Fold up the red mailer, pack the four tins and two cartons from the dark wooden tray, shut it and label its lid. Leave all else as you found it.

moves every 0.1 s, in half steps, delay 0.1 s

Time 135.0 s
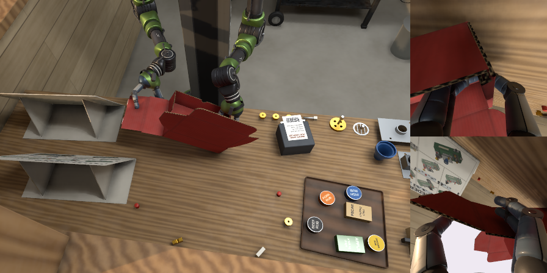C560 R432729416491535407575564516059t500461645i512536646m488538647e419712552 L508756404469587461593519468005t500513646i512488646m488495644e542719510

R492488512509498540500
R496492513511498539500t500498501i500505501m500503500 Lt500474486i500523490m500505498
R502494515512498537500m500504500
R504496516514498538500t500498500i500504500m500504500
R504496516513498539500
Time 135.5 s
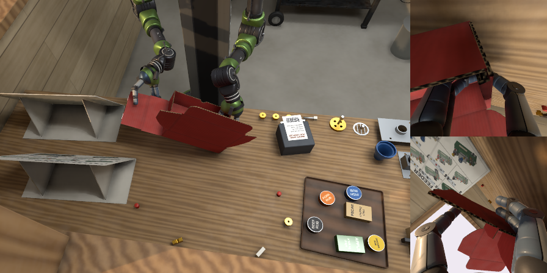C560 R430727419481537409551583523064t500459646i512540647m488541647e418711554 L508756404469587461593518467004t500513646i512488646m488494644e542719510

R504498516513498539500t500499500m500501500
R504498516513498539500
R506498514513498539500
R506498514514498538500
R507502512514500538500m500499500
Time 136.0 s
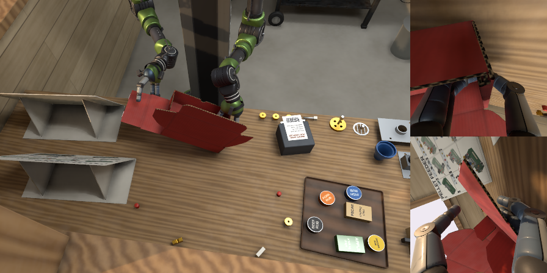C560 R431727422470539413523592533067t500458646i512541646m488542647e415710554 L508756404469587461593518467004t500512646i512488646m488493645e542719510

R505504510514500538500
R508506507514502538500m500498500
R508506507514502538500
R508506507513502539500 Lt500475485m500508497
R506508508514502538500
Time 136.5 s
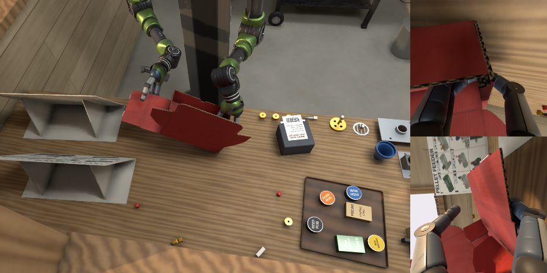C560 R432728424457537417496591542066t500458646i512541646m488542647e413711552 L508756404469587461593518467004t500512645i512489646m488493645e542719510

R500512508515504534500
R489520509517506528500
R474534511518512524500m500498500
R463544512516516522500m500499500
R461552513515518513500
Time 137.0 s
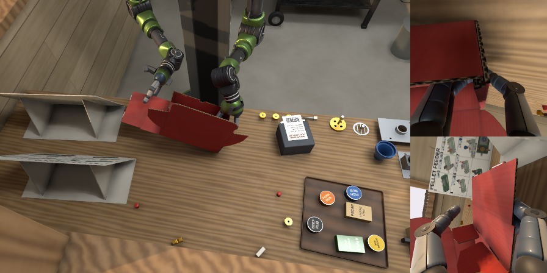C560 R429733426444534424478581554066t500458646i512541646m488540647e414711550 L508756404469587461593518467004t500511645i512488646m488492645e542719510

R463558512511516503500m500501500 Lt500476487m500511496
R469558512506514487500
R474558511501510477500
R481552509496506472500
R486544506494504473500
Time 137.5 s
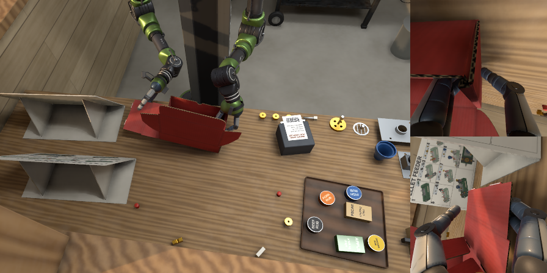C560 R421746428439541433488579560066t500458646i512541646m488541647e416712550 L508756404469587461593518467003t500510644i512489647m488491646e542719510

R493528504 Lt500478487m500514494
Ri500500501
hold
hold
Ri500499500 L501498502502500501500t500483492i500517493m500511496
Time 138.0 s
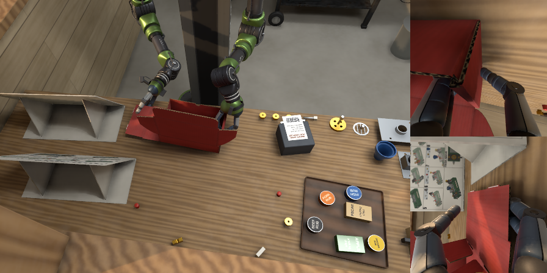C560 R420751428442546432496581558066t500458646i512542647m488541647e417712551 L508756404469587461593518466003t500510644i512489647m488490646e542719510

Lt500494498i500506498m500504499
Lt500501500i500499500m500499500
Lt500502500i500498500m500498500
Lt500503499i500497499m500497499
Lt500503499i500496499m500496499
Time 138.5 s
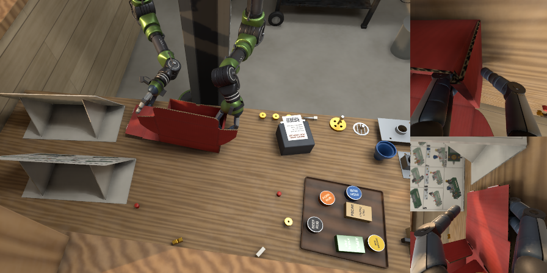C560 R420751428442546432496581558066t500458646i512541647m488541647e417712551 L508756404469587461592518467009t500513644i512486647m488487647e542719510

Ri500500499 Lt500513501i500489500m500488500
Lt500515501i500487500m500486500
Lt500512501i500490500
Lm500494500
Ri500499500
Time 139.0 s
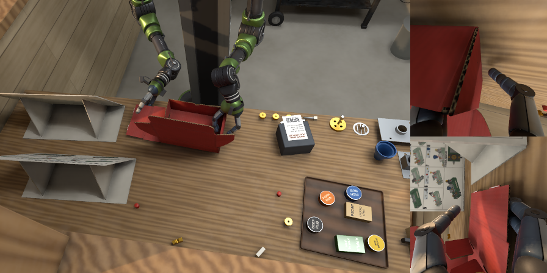C560 R420751428442546433496581558066t500458646i512542646m488541647e417712551 L508756404469587461593518467038t500528645i512473647m488473646e542719510

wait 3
L499494502
L499476502502500501500
Ri500499501 L500456500504502501500
L502438501506504502500
L502430501506504502500
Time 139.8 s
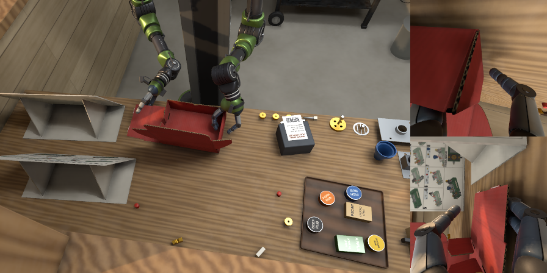C560 R420751428442546433496581558066t500458646i512541647m488541647e417712551 L508750404468587463592519466039t500528645i512472647m488473646e541719508

Ri500499500 L500428500506504502500
L499436502506504502500
L501458502
L501478502
hold
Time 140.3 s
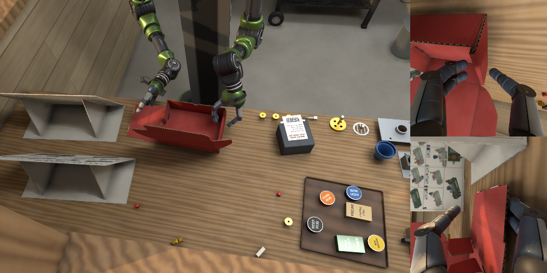C560 R420751428442546433496581558066t500458646i512541647m488541647e417712551 L508738404466588467591522465039t500528645i512472647m488473646e540719503

hold
hold
L494480498502500501500t500497500i500504500m500503500
L487462496t500496500i500505500m500504500
L473460492508504502500t500496500i500505500m500504500
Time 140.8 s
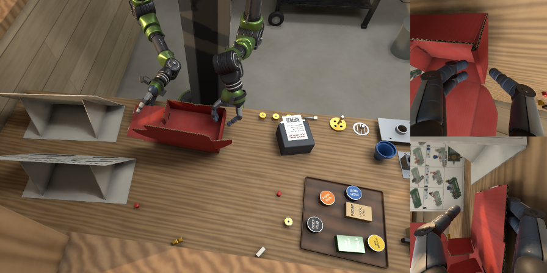C560 R420751428442546433496581558066t500458646i512541647m488541647e417712551 L507735404466588468591522465034t500526645i512475647m488475646e539718501

L459476490515508505500t500496500i500505500m500504500
L438494485527514508500t500496500i500505500m500504500
L421504485534518510500t500496500i500505500m500504500
L417516485536520511500t500496500i500505500m500504500
L424526488534518510500t500496500i500505500m500504500
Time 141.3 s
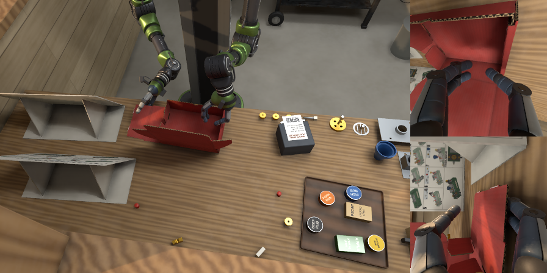C560 R420751428442546433496581558066t500458646i512541647m488541647e417712551 L493734401459590490585535461022t500520645i512482647m488480646e531715485

L435546493529516509500t500496500i500505500m500504500
L444564498525514508500t500496500i500505500m500504500
L452576500520512508500t500496501i500505500m500504501
L458576500519510508500t500496501i500505500m500504501
L472566502513506504500t500495500i500505500m500505500
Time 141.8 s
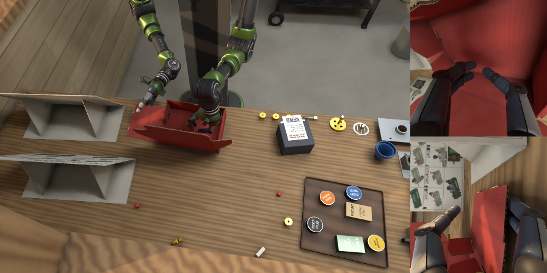C560 R420751428442546433496581558066t500458646i512541647m488541647e417712551 L480748400453587513579548461010t500514646i512489647m488486647e527711476

L485552502t500494500i500506500m500506500
L496542501502500501500t500494500i500506500m500506500
L499538502t500495500m500506500
L501538502t500497499i500503499m500503499
L501536502t500490495i500508496m500508496
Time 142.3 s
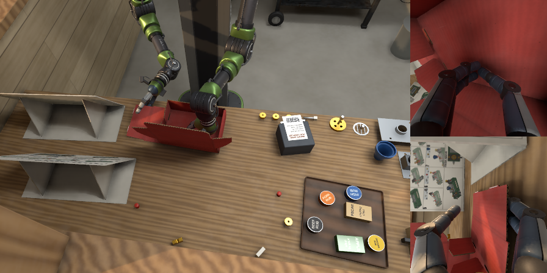C560 R420751428442546432496581558066t500458646i512541647m488541647e417712551 L478758400453587516578550461000t500506645i512496647m488494647e526711476

L501526502t500483491i500514493m500513493
Lt500479487i500518490m500518491
Rm500499500 L501508502500500500500t500482489
hold
Lt500485491i500517492m500514493
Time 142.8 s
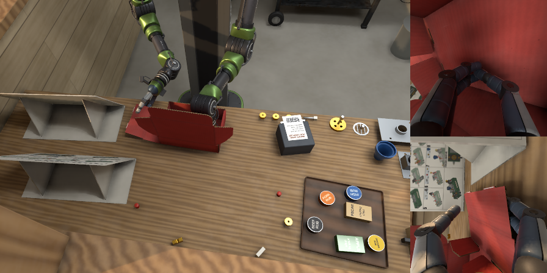C560 R420751429442546432496581558066t500458646i512541647m488542647e417712551 L477760400452586516577550461000t500500642i512497645m488498645e526711475

R500498500 Lt500488494i500514494m500511495
R496496501 L501512502t500492496i500511495m500508496
R493490502m500498500 L501516502t500496498i500508497m500505498
R498476499503498511500 Lt500499500i500505499m500502499
R506462495508496523500 L501516502t500500501m500502499
R517450493506492529500 Lm500502499
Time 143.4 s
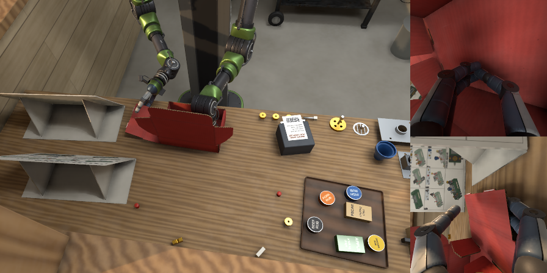C560 R419749429441544433493580559066t500458646i512541647m488542647e417712551 L478761400452586516577550461000t500501643i512496645m488496646e526711475

R524442490503490526500 Li500505499
R530440490497488516500
R535440490492486506500m500497500
R539444489487484494500
R541448487484482485500
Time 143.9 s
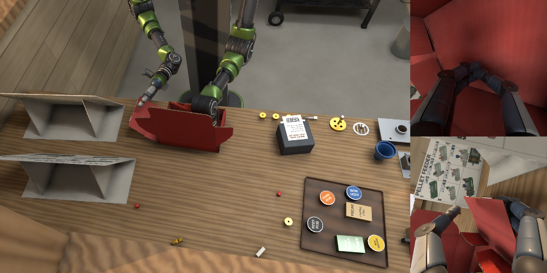C560 R425736427441535427477579557066t500458646i512541647m488542646e414711552 L478761400452586517577550461000t500500643i512495646m488495646e526711475

R533460489484486476500
R519472491485490473500
R507482492485494468500
R498488493486496464500
R494492492486498462500
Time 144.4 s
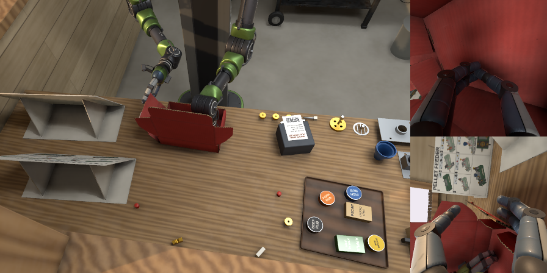C560 R431728425455536418489589545066t500458646i512541647m488541646e414710553 L478761400452586517577550461000t500500643i512495646m488495646e526711475

R493492494486498462500
R493494494486498462500
R492494491486500462500
R493494489487500461500
R495496488487502461500
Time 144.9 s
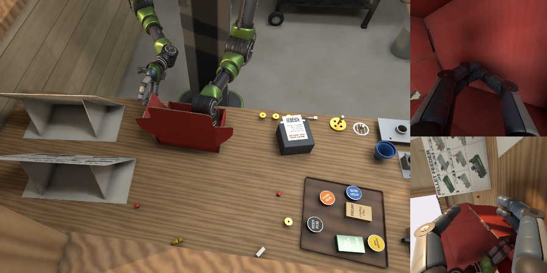C560 R429727423468539414515592536065t500458646i512541647m488540646e416710556 L478761400452586517577550461000t500500643i512495646m488495646e526711475

R496500486486502462500
R496502484486502462500
R496502484487502461500
R498502487489502461500m500500501
R498502487489502461500
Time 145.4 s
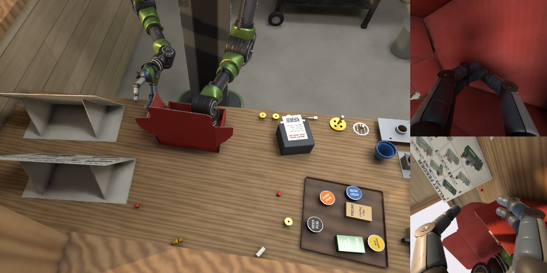C560 R429727420479538410544586526065t500458646i512541647m488539647e419710555 L478761400452586517577550461000t500500643i512495646m488495646e526711475

R498502485489504461500
R500504485489504461500m500501500
R506508487491504462500
R510512488491504462500
R514512489493504460500
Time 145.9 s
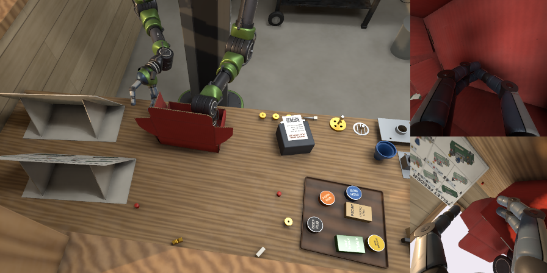C560 R429728417489535407568571518066t500458646i512541647m488541647e420711553 L478761400452586517577550461000t500500643i512495646m488495646e526711475

R514514489493504460500m500500499
R514514489493504460500
R513514491493504460500m500501499
R513512491494502465500
R508508494497502476500m500502500
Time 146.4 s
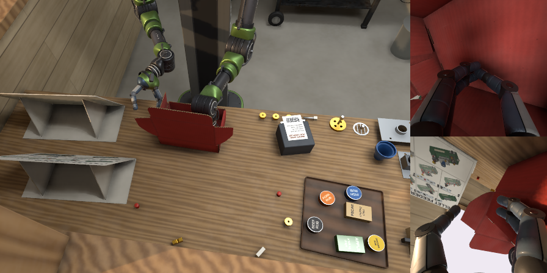C560 R432731415497532405587547513065t500458646i512541647m488540646e421712551 L478761399452586517577550461000t500500643i512495646m488495646e526711475

hold
hold
Rm500502500
hold
R502500499499502498500t500504500i500496500m500497501
R515498500501504490500t500512500i500488500m500488501
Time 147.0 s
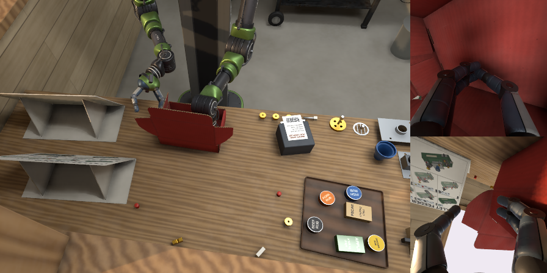C560 R433731415498531405591541512065t500458646i512541647m488540646e421713550 L478761399452586517577550461000t500500643i512495646m488495646e526711475

R528496504502508480500t500512500i500488500m500488500
R538494505504512474500t500504500i500497500m500498500
R540494506507514471500t500508498i500493498m500495498
R540496506507512471500t500516496i500487497m500489497
R538498507507512471500t500521493i500484496m500483496
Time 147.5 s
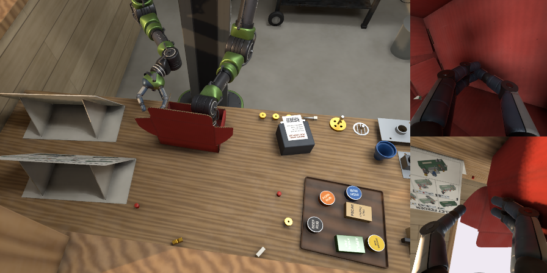C560 R439730416497534406597524505039t500471645i512527646m488528646e418714545 L478761399452586517577550461000t500500643i512495646m488495646e526711475

R527508506507512471500t500516495
R515516505509512471500t500490503i500510502m500506502
R507522504511510472500i500516504
R503524505511510472500i500518504m500510503
R501524504512508474500i500515503
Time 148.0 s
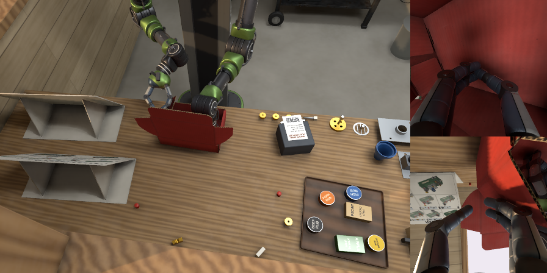C560 R443733417497540409600502498030t500475645i512522646m488524646e418715542 L478761399452586517577550461000t500500643i512495646m488495646e526711475

R501524502513508477500i500512502
R500520500513506483500
R500518500514504488500
R500516500516504490500i500505500
R500516500516504490500i500503500
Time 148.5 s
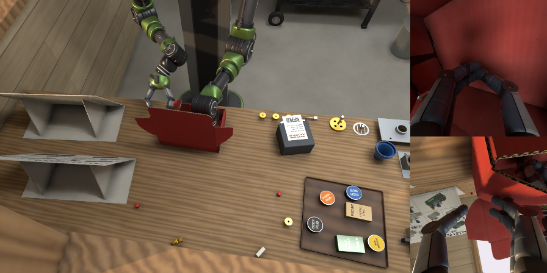C560 R444737418500549413599487492039t500472645i512531647m488526647e420716540 L478761400452586517577550461000t500500643i512495646m488495646e526711475

R500516500516504490500i500502500
R500516500515502492500i500500501
R499516502517502493500i500499500
R502516501517502493500i500497500
R507514498519504493500i500496499
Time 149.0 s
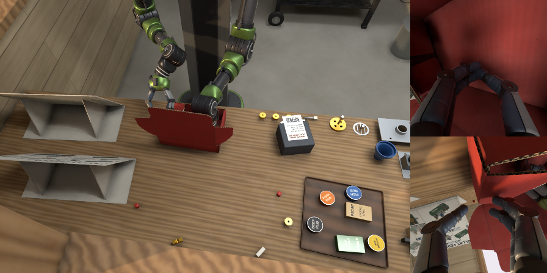C560 R444740418501558419597481488040t500472645i512532648m488526647e423717537 L478761399452586517577550461000t500500643i512495646m488495646e526711475

R516514496523502494500i500495499
R520514496525502499500i500496499
R523514494526502504500i500497500
R521520494526502510500
R515526492525502514500
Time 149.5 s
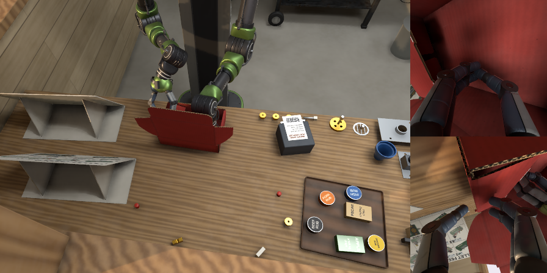C560 R448742417501571430597481482036t500472645i512525646m488526647e428718528 L478761399452586516577550461000t500500643i512495646m488495646e526711475

R508530494524500518500
R504532495522498517500
R501532496521498519500
R501534498521500519500
R498540499522500517500i500499500
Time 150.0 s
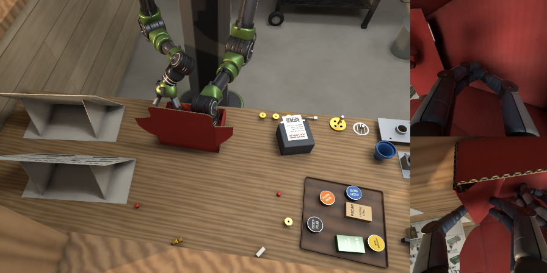C560 R450748417492581442598496481037t500472645i512527647m488526647e432719519 L478761399452586517577550461000t500500643i512495646m488495646e526711475

R498542499521500515500
R498532501514500510500
R498516499
hold
R498502499502500501500i500498500
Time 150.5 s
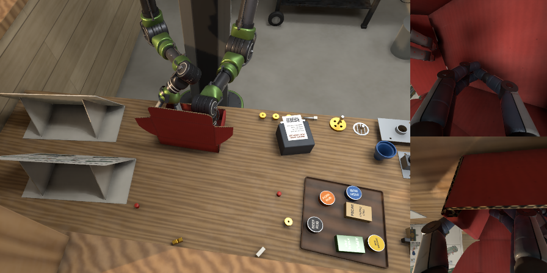C560 R450755417485586452598507481037t500472645i512527647m488526647e434719515 L478761399452586517577551461000t500500643i512495646m488494646e526711475

hold
hold
R491500502500496494500t500503500i500499500m500496500
R484500504498492487500t500504500m500495500
R477500506497490482500t500504500m500495500
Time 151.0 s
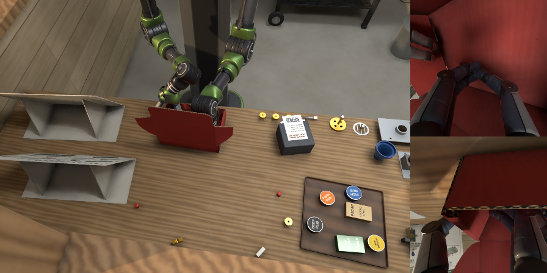C560 R449755417487587452598505482035t500474645i512528647m488524647e433719517 L478761399452586517577551461000t500500643i512495646m488494646e526711475

R477500506495490482500t500504501i500499500m500498500
R484498504t500504500m500499499
R491498502498496493500t500505500i500498499m500499499
R496498501498496493500t500505500
R496500501497494489500t500505500i500498499m500498499
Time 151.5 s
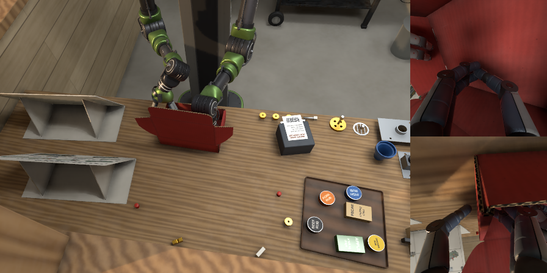C560 R446755417499587450599494488030t500480645i512530647m488526647e431719522 L478761399452586517577551461000t500500643i512495646m488494646e526711475

R496500501498492485500t500505500
R498500501496490484500t500505500i500499500m500499500
R498500501496490484500t500505500
R498502501496490484500t500505500
R498500501497490482500t500505500
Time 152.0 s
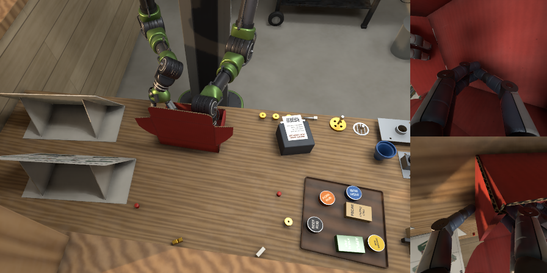C560 R446755417512585449598483494024t500488645i512531647m488527647e430718526 L478761399452586517577551461000t500500643i512495646m488494646e526711475

R498500501496490484500t500505500i500498499m500498499
R498500501497494489500t500504498i500494498m500494498
Rt500513493i500486496m500486496
Rt500520488i500480495m500480494
Rt500521487i500481495m500481494
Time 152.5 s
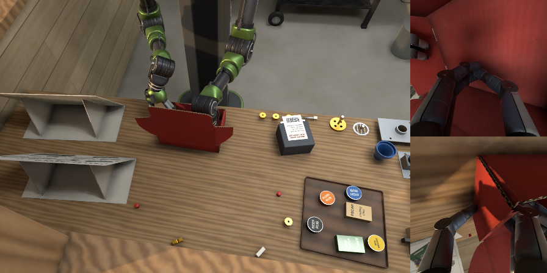C560 R446756417522583448597474499017t500492645i512528646m488524646e430718529 L478761399452586517577550461000t500500643i512495646m488494646e526711475

Rt500521488m500481494
hold
hold
hold
hold
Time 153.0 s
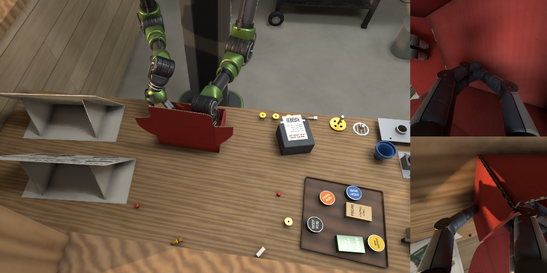C560 R446756417522583448597474499015t500492644i512526646m488523646e430718529 L478761399452586517577550461000t500500643i512495646m488494646e526711475

hold
hold
hold
R500498500499496496500
R499496502498494491500
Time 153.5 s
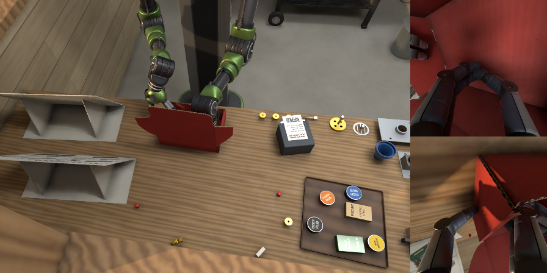C560 R446756417522583448597474500015t500492644i512526646m488522646e430718529 L478761399452586517577550461000t500500643i512495646m488494646e526711475

R499496502499494489500
R499496502499494489500
R498494501497494491500
R499494502497494489500
R499494502497494489500t500522488m500484494
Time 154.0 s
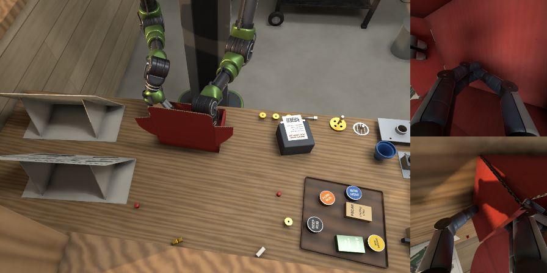C560 R445756417530580448594467504011t500493644i512523646m488520646e430718531 L478761399452586517577550461000t500500643i512495646m488494646e526711475

R499492502497494489500
hold
hold
R502492501499498498500
hold
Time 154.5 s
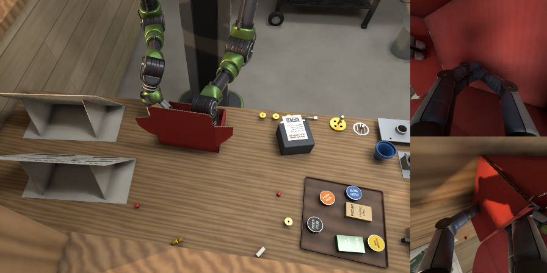C560 R445756417536578449592462507007t500494644i512519645m488517645e430718532 L478761399452586517577550461000t500500643i512495646m488494646e526711475

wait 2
R504494501501500504500 L505486504
R506494502503502511500 L513456504
R505498504506504514500t500521488i500490497m500485494 L520422502
R505500504506506516500 L522402503t500499499i500504498
R505502504506506516500 L522402503t500498499i500504498m500503499
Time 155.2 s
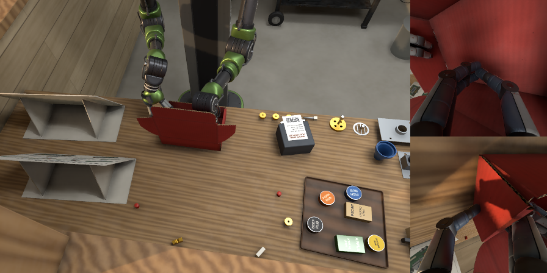C560 R446755417530582450595468505006t500496643i512520645m488518645e430718530 L480752399452587516578550462000t500502644i512496646m488495646e527711475

R505502504506506516500 L518414503498500499500t500497498i500505498m500504498
R505504504506506516500t500514493i500494499m500488496 L502434507490496497500t500495498i500506498m500505498
R506504502506506516500t500513494i500495499m500490497 L482450511478496496500t500494497i500507497m500506497
R503502503503504511500t500514493i500494499m500489497 L452450515468502501500t500494497
Rt500516491i500492498m500487496 L424438515460516507500
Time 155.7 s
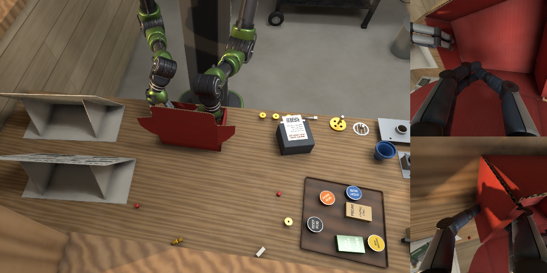C560 R446756418517586452598481499006t500496644i512520645m488518645e430719526 L481736400454588507579545459000t500502644i512497646m488496646e526711477

R501504502t500518489i500489497m500485495 L399428516457532516500t500493496i500508496m500507497
Rt500519488m500484494 L382426517458546523500t500492496i500509496
Ri500488496 L379434522461554524500t500491495i500510495m500509496
Rt500519489 L382446523464558523500t500490495
L401468522470552518500i500510495m500509496
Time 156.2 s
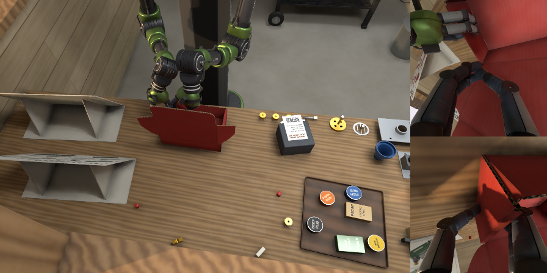C560 R446756418516586452598482499005t500497643i512520645m488518645e430719526 L456721403443582496556536425000t500501643i512497646m488497645e521712480

L421488518475544513500t500489494i500511494m500510495
L445516515484534506500
Rt500515491i500490497m500485495 L465538510488524498500t500488494i500512494
Rt500516491i500489497m500484495 L486560506494514492500t500487492i500513493m500512494
Rt500517490i500488496m500483494 L503570505497506489500
